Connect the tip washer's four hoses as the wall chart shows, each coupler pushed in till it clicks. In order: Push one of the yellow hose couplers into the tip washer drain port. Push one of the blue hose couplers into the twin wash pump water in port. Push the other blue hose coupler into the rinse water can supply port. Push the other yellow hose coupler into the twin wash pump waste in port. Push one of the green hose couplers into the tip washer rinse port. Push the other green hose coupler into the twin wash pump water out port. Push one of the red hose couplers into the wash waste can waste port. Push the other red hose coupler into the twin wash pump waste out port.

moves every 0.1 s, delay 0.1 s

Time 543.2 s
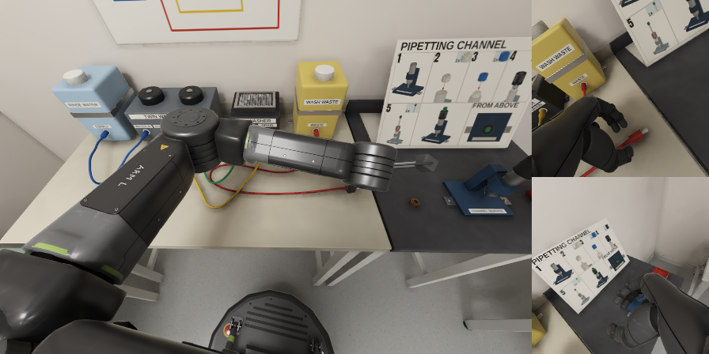C553 R602542304468577556593513535029t515525625i524569625m507569626r490541566l478539559e639538215 L556610326517599499496500400029t515475624i524431625m506431625r490459566l479461559e469560316 E512546

L500511499
L500508499
L500503500
Lm500500501
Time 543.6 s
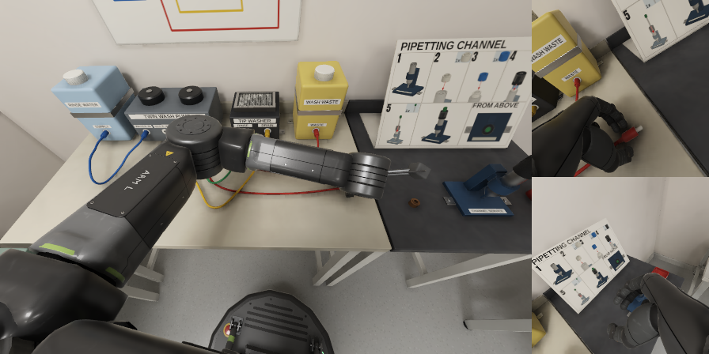C553 R602542304468577556593513535029t515525625i524569625m507569626r490541566l478539559e639538215 L557614326517599500496500400029t515475624i524431625m506431624r490459566l479461559e469562315 E512546

L499501499t500498500m500499501
Lt501489498i500505499m500503500r500500499l500500499
Lt502479494i499510498m500508498r500500497l500500497
Lt502473490i498514496m500512496
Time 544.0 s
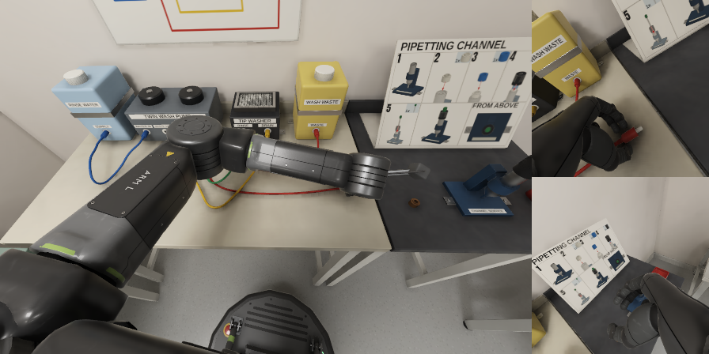C553 R602542304468577556593513535029t515525625i524569625m507569626r490541566l478539559e639538215 L557614326517599500496501400015t516466622i523436624m506435624r490459565l479461558e470562315 E512546

Li499511497m499511497r500500497
Lt502483494i499512497r500500497l501499498
Lt502484494l501499498
Lt502482493i498513496m500508497r500500497l501499498
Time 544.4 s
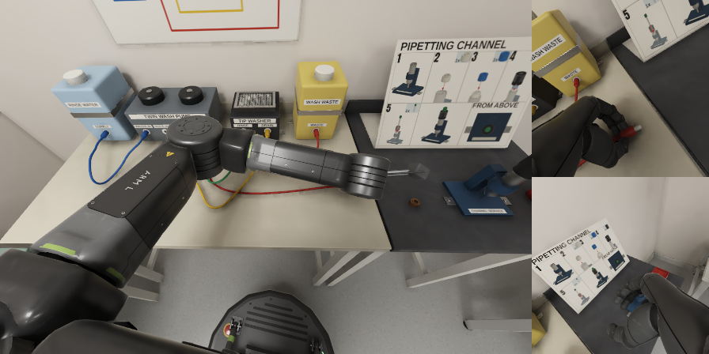C553 R602542304468577556593513535029t515525625i524569625m507569626r490541566l478539559e639538215 L557614326517599500496500400008t515461622i524437625m506439623r490459561l479460555e469562315 E512546

Lt502481492i498514496m500510497l500500498
L498494500r500499497l500500498e500493501
L497482500501498500500
L489468501502493499500t502482493r500499498l500499498
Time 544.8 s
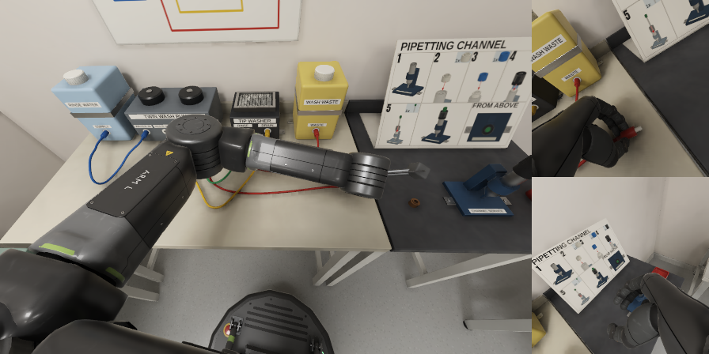C553 R602542304468577556593513535029t515525625i524569625m507569626r490541566l478539559e639538215 L557612326517599500497501400008t515462622i524438625m506440624r490459558l479460553e469560316 E512546

L476459503504487499500t502486496i498510497m500507498r500499498
L459461507504481498500e480483507
L446472510504479497500t502482493i498512496m500508496r500499499l500499499e469486507
L437484512504478497500t502479491i498514495m499510495e459479508
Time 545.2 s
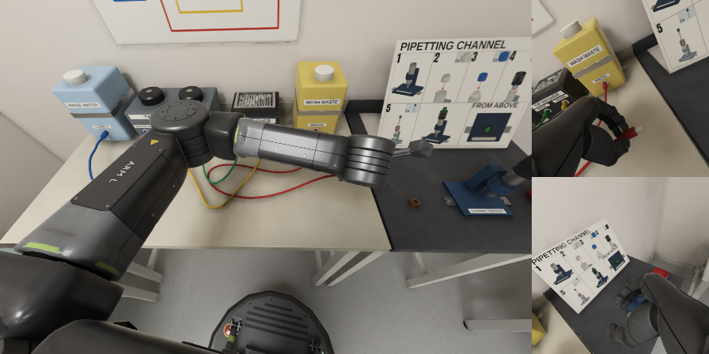C553 R602542304468576556593513535029t515525625i524569625m507569626r490541566l478539559e639538215 L544598329519598509519505402008t515463623i523438625m506441624r490458556l478458551e462554318 E512546

L434494513503478496500t503476490i498515495m499511495e458467505
L433500513501477496500e455467503
L432502513500477496500e452482500
L432503513499478496500t503476489i498516495m500511495e449498497
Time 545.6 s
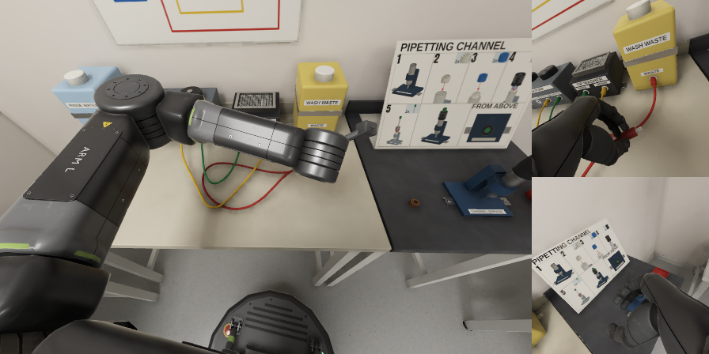C553 R602542304468577556593513535029t515525625i524569625m507569626r490541566l478539559e639538215 L519597334521596517547506412007t515462623i524439625m506441624r490457556l478458551e444545319 E512546

L432502514499478495500e447505493
L432501514498478495500t502482493i498512496m500508496r499499499e445505489
L433502513496478495500t501488496i498509497m499506498r499499500e446505486
L433502513495479495500t501493498i498506498m499504499r500500501l501501501e445504482
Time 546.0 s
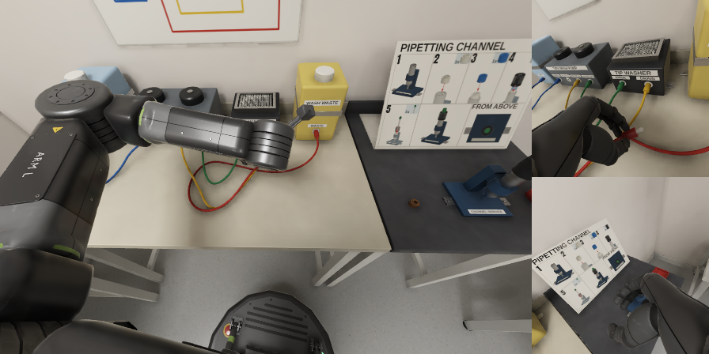C553 R602542304468576556593513535029t515525625i524569625m507569626r490541566l478539559e639538215 L494599340522595521570500429008t515463624i524439626m507441625r490457556l478458551e423547315 E512546

L434502514495479494500t500495498m499503499r500501503l501502502e447504478
L433501515494479495500t501494498r500502504l501502503e450502475
L432502514493479495500t501492498e452501472
L433502514492479495500t501490497i499506498m500504498e457501471
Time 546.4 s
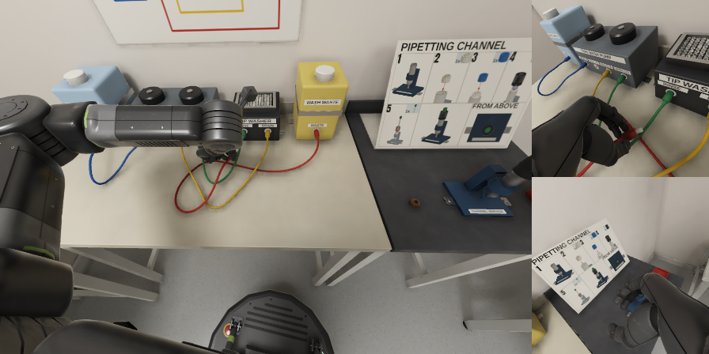C553 R602542304468576556593513535029t515525625i524569625m507569626r490541566l478539559e640538215 L468599345523595519587489451009t515465624i524440626m506441625r490459560l479460554e404547306 E512546

L434502515491479495500e463500472
L434502515490479496500t501488496i499508498m500505498r500499499e469500474
L433502515489479497500t501487496e475500477
L434501515488480497500t501486495i499509497m500505498l500499499e481499481
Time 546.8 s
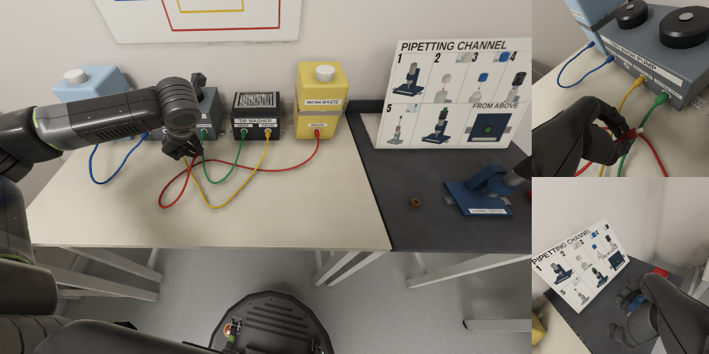C553 R602542304468577556593513535029t515525625i524569625m507569626r490541566l478539559e640538215 L443601351524596514596479479008t515464624i524440626m506442625r490458559l479460554e391547295 E512546

L434502516487480497500t502485495i498509497m499506498r500500499e487499486
L441504519489484498500t502484494m499506497l500499499e493500492
L451506524493489499500
L465507525t501491497i499506498m500503498
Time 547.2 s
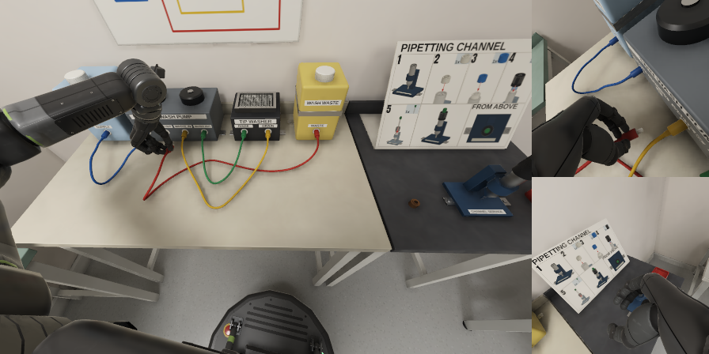C553 R602542304468577556593513535029t515525625i524569625m507569626r490541566l478539559e640538215 L421603358526596505596474504000t516454621i523446624m506446623r490458559l478459553e388548292 E512546

L479507523t500499500
L489504517t499509504i501499501m501497503r500502508l501502507
L496502509t499505503i501502501m501500502
Lt500503503m500501502r500501506
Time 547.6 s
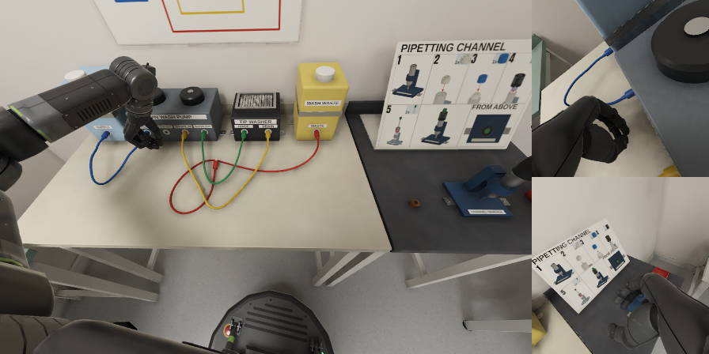C553 R602542304468577556593513535029t515525625i524569625m507569626r490541566l478539559e640538215 L415605365526597504596474505001t515460624i524445625m506444625r490460565l479461558e390549294 E512546

Lt500497500i500504500m500504500
L500499499t500496500i500504500m500505500
Lt501492498i499504499m500503499r500500499l500500499
Lt502482493i498509496m499507496r500500497l500500497
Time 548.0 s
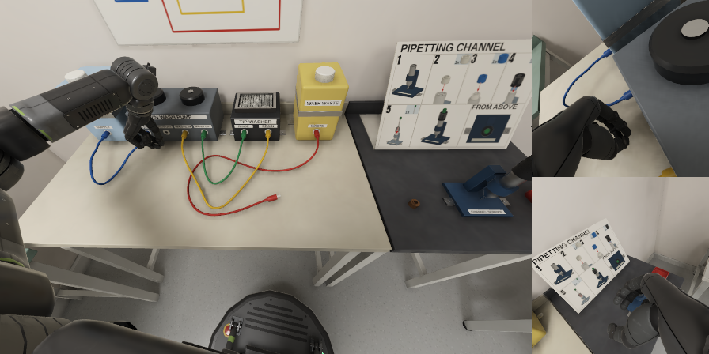C553 R602542304468577556593513535029t515525625i524569625m507569626r490541566l478539559e640538215 L414605365525597505597474505000t515458624i524449626m507448625r490460566l479461560e390549294 E512546

Lt502481492i497509496m499508495l501500497
Lt501491497i499504498m500504498r500500497
Lt501498500i499501500m500501500r500500497l501499497
Lr500500497l500500498
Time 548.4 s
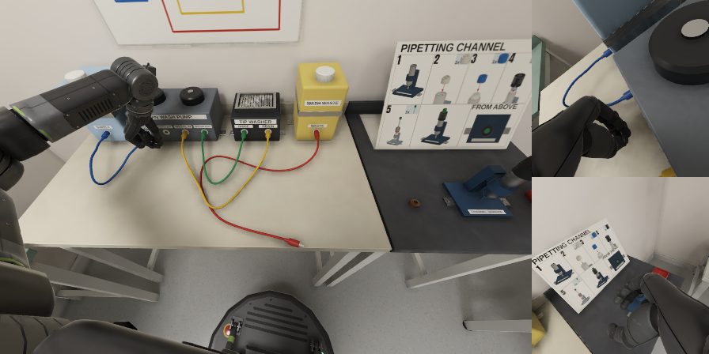C553 R602542304468577556593513535029t515525625i524569625m507569626r490541566l478539559e640538215 L414605365525597505597474505000t515456624i524449625m506448625r490460562l479461556e390549294 E512546

Ll500500498
L502495496502502499500t500499499i500501499m500500499
L506488490505506498500t500507500i500494500m500493500r500500502l500500502
L510477483510511496500t500515500i501486500m500486500r500499504l500501503
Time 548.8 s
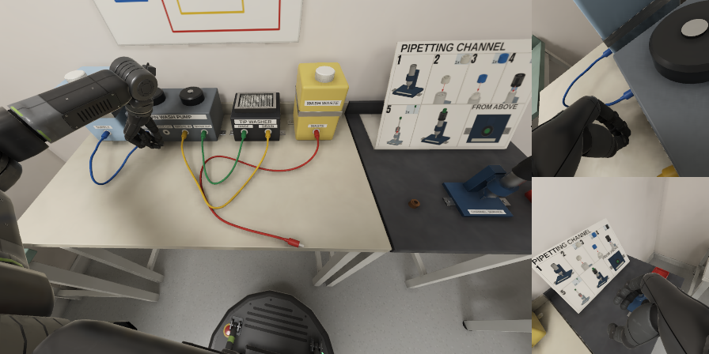C553 R602542304468577556593513535029t515525625i524569625m507569626r490541566l478539559e640538215 L415604364527596506596473501000t515457624i524447625m506446624r490460561l479461555e388549292 E512546

L514469476514516495500t500518500i501484500m500485501r500500503l500500505
L516462472518519494500t500513500i500489500r500500502l500500503
L518458470520521494500r500500502
L518455471521521495500
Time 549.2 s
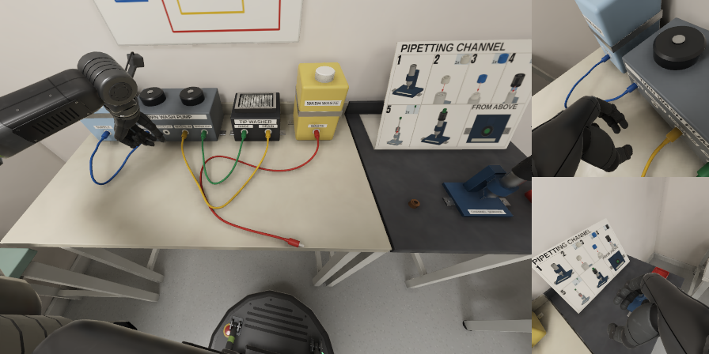C553 R602542304468577556593513535029t515525625i524569625m507569626r490541566l478539559e640538215 L422590355536591520591470473027t515474624i524432625m506432625r490460564l479461559e378547278 E512546

L517455472522520496500
L517456473522519497500
L516459475521518498500r500500501
L514464478518515499500
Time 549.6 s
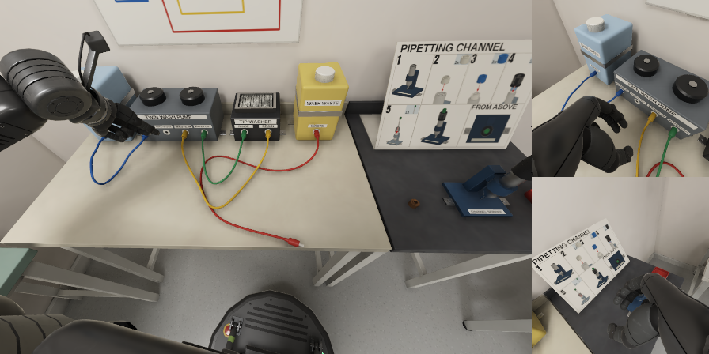C553 R602542304468577556593513535029t515525625i524569625m507569626r490541566l478539559e640538215 L429573345546582535580479443028t515475624i524432625m506431625r490460566l479461559e370546261 E512546

L512470482513511499500
L508479488508506499500
hold
L501497499
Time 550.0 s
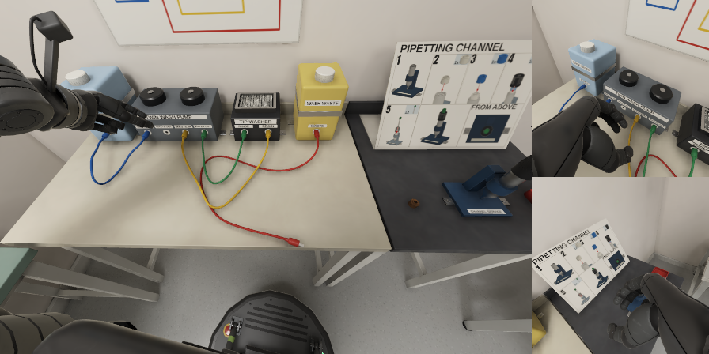C553 R602542304468576556593513535029t515525625i524569625m507569626r490541566l478539559e640538215 L432564340550576540573487433029t515475624i524432625m506431625r490460566l479461559e369547255 E512546

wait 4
L501500500
hold
hold
L501500500
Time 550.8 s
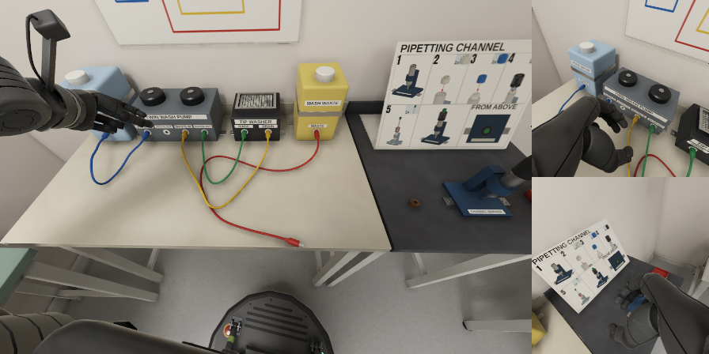C553 R602542304468577556593513535029t515525625i524569625m507569626r490541566l478539559e640538215 L433565340551576540573487433029t515475624i524432625m506431625r490460566l479461559e369547255 E512546

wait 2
B499501500
B494507496
B484518490
B474531484
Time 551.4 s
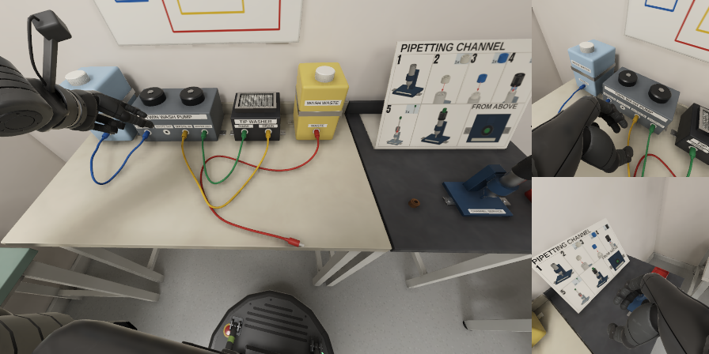C553 R602543304468577556593513535029t515525625i524569625m507569626r490541566l478539559e637538213 L432565340550577540573487433029t515475624i524432625m506431625r490460566l479461559e366546254 E512546

B467539480
B465541479
L498500500 B469536481
B477527486
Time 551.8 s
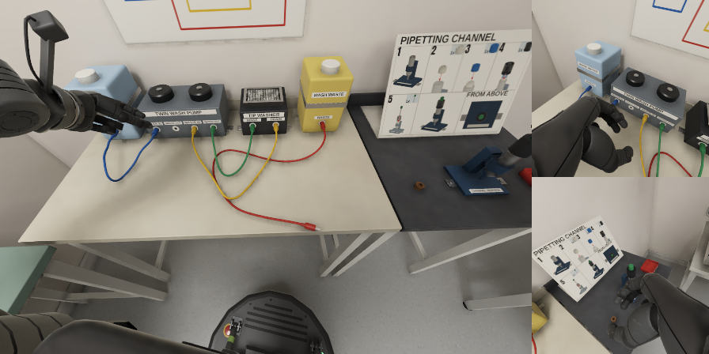C553 R602541304469576556593512535029t515525625i524569625m507569626r490541566l478539559e639538214 L432565340551576540573487433029t515475624i524432625m506431625r490460566l479461559e368547255 E512546

B489513492
hold
hold
hold
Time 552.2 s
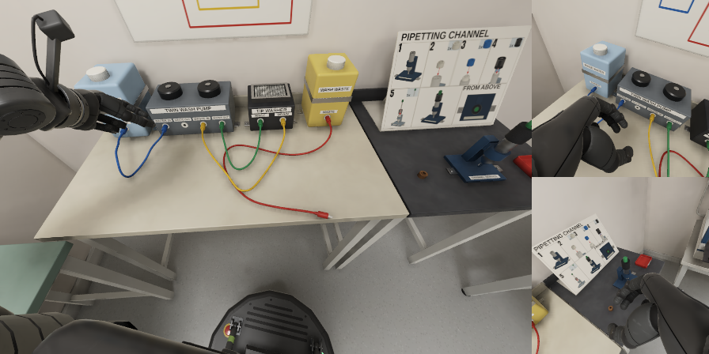C553 R603542305469577556593513535029t515525625i524569625m507569626r490541566l478539559e641538215 L433565341551576540573487433029t515475624i524432625m506431625r490460566l479461559e370546256 E512546

hold
hold
hold
hold
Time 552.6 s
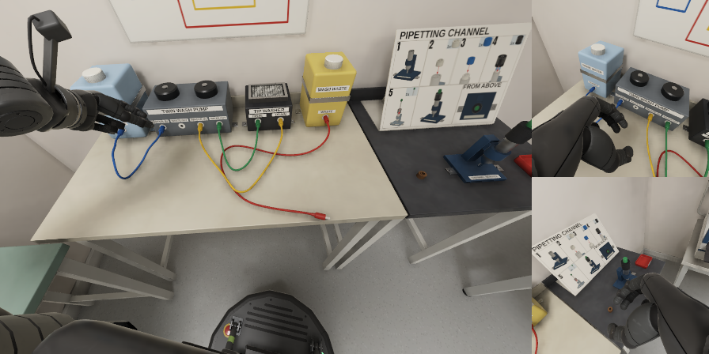C553 R602542304468576556593513535029t515525625i524569625m507569626r490541566l478539559e640538215 L433565340551576540573487433029t515475624i524432625m506431625r490460566l479461559e369546255 E512546

hold
hold
hold
L511504505504502503500
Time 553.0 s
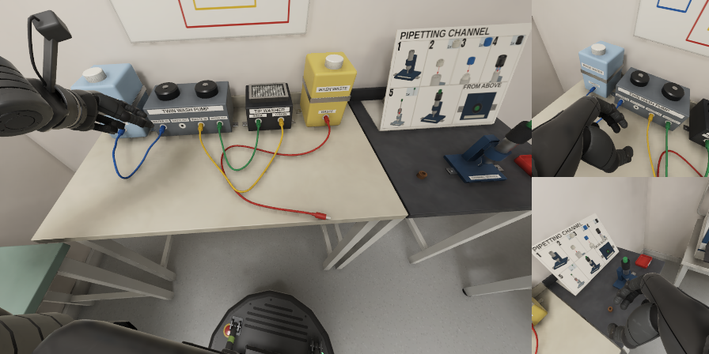C553 R602542304468577556593513535029t515525625i524569625m507569626r490541566l478539559e640538215 L432565340551576540573487433029t515475624i524432625m506431625r490460566l479461559e369546255 E512546

L524509510509503508500
L540516515513506513500
L550520518516508516500
L559523518516510517500
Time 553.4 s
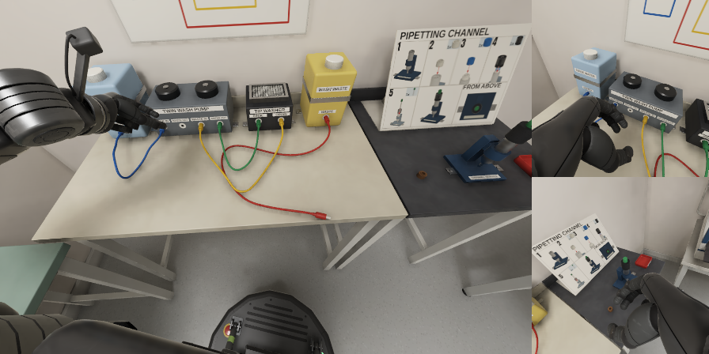C553 R602542304469577556593513535029t515525625i524569625m507569626r490541566l478539559e640538215 L442569345544577547570504429029t515475624i524432625m506431625r490460566l479461559e373547268 E512546

L563524516514510518500e537511569
L565524511511511518500e544512567
L565523506509512519500e552512562
L565522497506513519500e555512555
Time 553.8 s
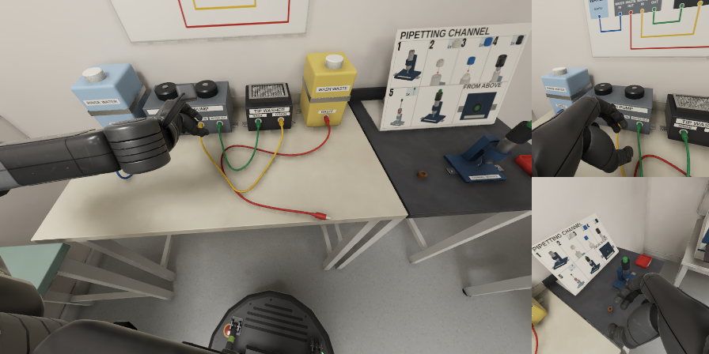C553 R602542304469577556593513535029t515525625i524569625m507569626r490541566l478539559e640538215 L465579350533577554555531422029t515475624i524432625m506431625r490460566l479461559e389551293 E512546

L565521489503514518500e557509548
L562519479499515517500e555505540
L559517471495516516500e555503533
L553514461492517515500e552501526
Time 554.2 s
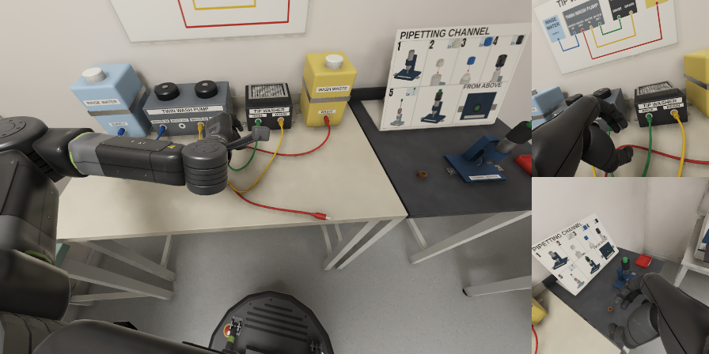C553 R602542304468577556593513535029t515525625i524569625m507569626r490541566l478539559e640538215 L490587345524583551530544415029t515475624i524432625m506431625r490460566l479461559e410554309 E512546

L549512455489518514500e550497521
L544510451486519513500e547496516
L543509451484519511500e544497513
L543511452481520509500e540500510
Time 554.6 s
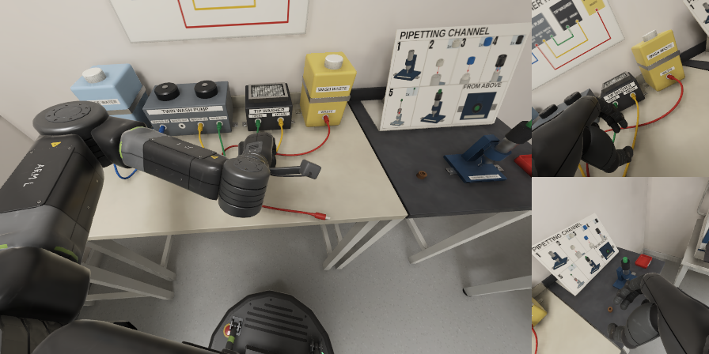C553 R602542304468577556593513535029t515525625i524569625m507569626r490541566l478539559e639538215 L508592328517593533501533406029t515475624i524432625m506431625r490460566l479461559e428553317 E512546

L542515455478520507500e535504507
L537518464479518504500e527509503
L532520473482514502500e519513502
L523519484489508500500
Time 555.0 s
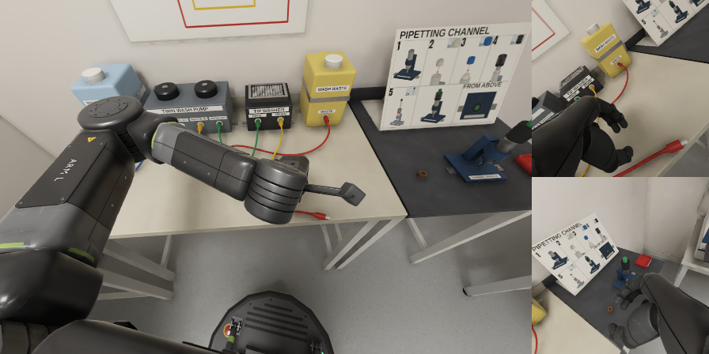C553 R602542304468577556593513535029t515525625i524569625m507569626r490541566l478539559e639538215 L524599311513599503476506403029t515475624i524432625m506431625r490460566l479461559e440556319 E512546

L515515491
L507509495
hold
hold
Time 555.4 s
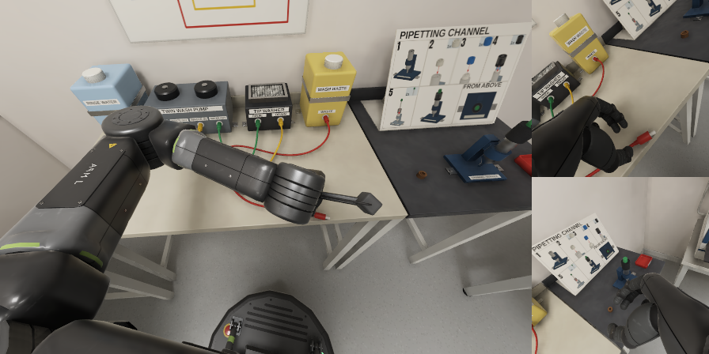C553 R602542304468577556593513535029t515525625i524569625m507569626r490541566l478539559e639538215 L530604307513599496471500404029t515475624i524432625m506431625r490460566l479461559e444559319 E512546

hold
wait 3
L498498499
hold
hold
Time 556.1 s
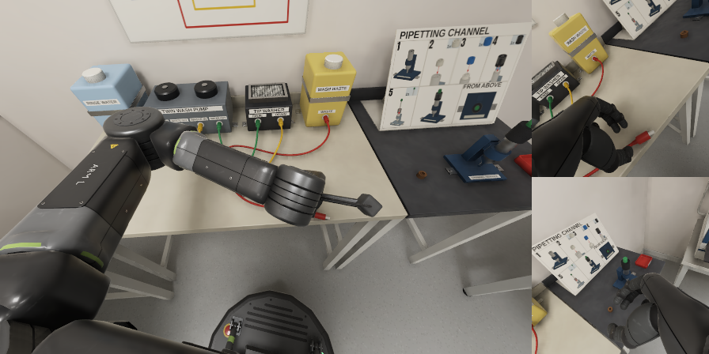C553 R602542304468577556593513535029t515525625i524569625m507569626r490541566l478539559e639538215 L529604307513599496471500404029t515475624i524432625m506431625r490460566l479461559e443559319 E512546

L499499500
hold
L499500500
L502504500501501501500
L505509500
L508514500501501502500
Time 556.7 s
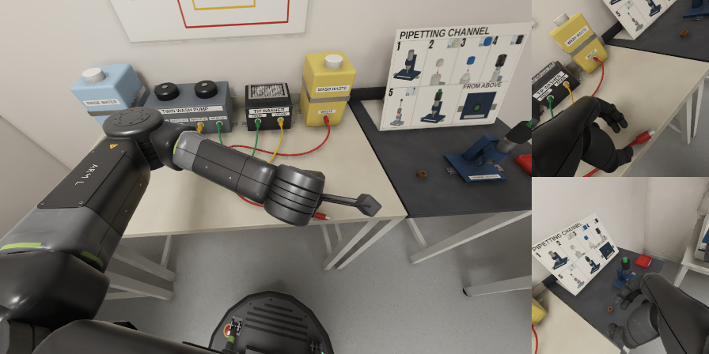C553 R602542304468577556593513535029t515525625i524569625m507569626r490541566l478539559e639538215 L530605308513599496471500404029t515475624i524432625m506431625r490460566l479461559e445560319 E512546

L507517500
L505518499
L502516499
L501512499
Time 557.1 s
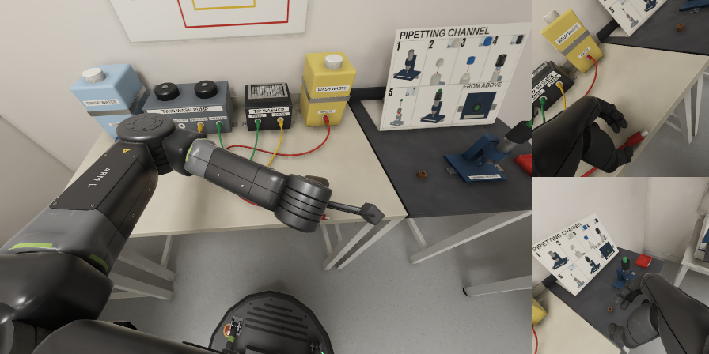C553 R602542304468577556593513535029t515525625i524569625m507569626r490541566l478539559e639538215 L533612307511599497470500405029t515475624i524432625m506431625r490460566l479461559e447564318 E512546

L500508499e502501500
Le502499500
L499503499
hold
